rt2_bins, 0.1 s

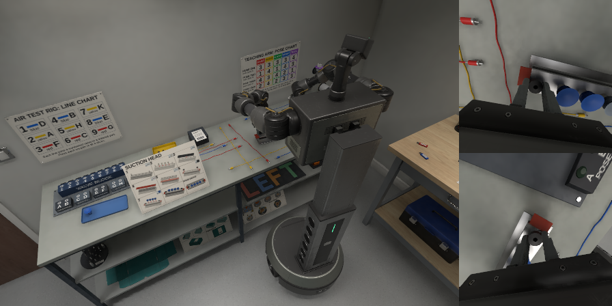R 558 -132 80, 0 -2 -100, -75 -66 1, 25. L 565 123 79, 0 1 -100, -1 -100 -1, 26. Base. Camera -737 683 1248, 70 -18 -69, -31 -95 -7

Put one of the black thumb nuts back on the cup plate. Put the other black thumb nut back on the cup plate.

0 128 128 127 128 128 131 204 128 128 128 128 128 128 205 128 128 128
